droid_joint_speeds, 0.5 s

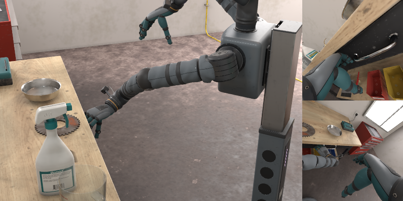R joints 128 13 -86 104 -88 94 -89, 379 44 374, 0 0 -100, 100 0 0, 96, tips 15 -12 123, 21 106 124, 4 106 125, -13 107 122, -28 104 102. L joints 74 11 -120 52 40 -90 130, 566 260 23, 17 43 -89, -34 -82 -47, 89, tips 15 5 124, 20 -95 125, 3 -103 125, -13 -99 121, -28 -98 106. Torso joints 688. Camera -418 1624 1041, 41 -79 -46, -89 -46 0

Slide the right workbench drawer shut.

[0.00, 0.00, 0.00, 0.00, 0.00, 0.00, 0.00, 0.00, 0.000, 0.000, 0.000, 0.000, 0.000, 0.000, 0.000, 0.000, 0.000, 0.000, 0.000, 0.000, 0.000, 0.000, 0.000, -0.02, -0.01, 0.02, -0.10, -0.01, 0.06, -0.05, 0.05, 0.000, 0.000, 0.000, 0.001, -0.002, 0.001, 0.000, 0.006, 0.000, 0.000, 0.000, 0.000, 0.000, 0.000, 0.000, 0.000]
